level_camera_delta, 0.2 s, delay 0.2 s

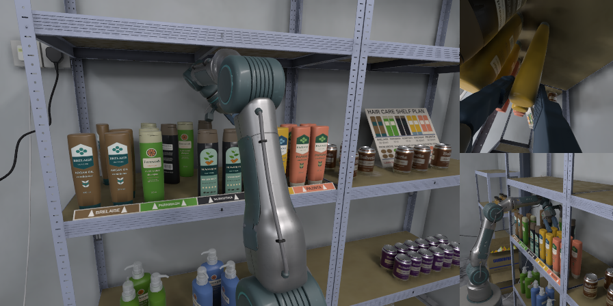R 57 121 902, 64 74 21, -31 0 95, 39. Base. Camera 1333, 0 22 98, 100 -1 0

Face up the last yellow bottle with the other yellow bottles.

R500502501500500500514 B500500500
